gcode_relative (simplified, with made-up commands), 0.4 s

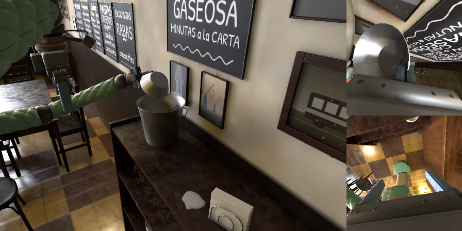R 509 -192 546, 0 0 -100, 0 -100 0, 110. L 998 294 396, 56 -75 36, -6 40 92, 3. Camera 464 -789 780, 47 75 -47, 85 -53 0

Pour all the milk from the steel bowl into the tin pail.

T2 G91 G1 X0.0 Y0.0 Z0.0 A0.0 B0.0 C0.0 S0.0
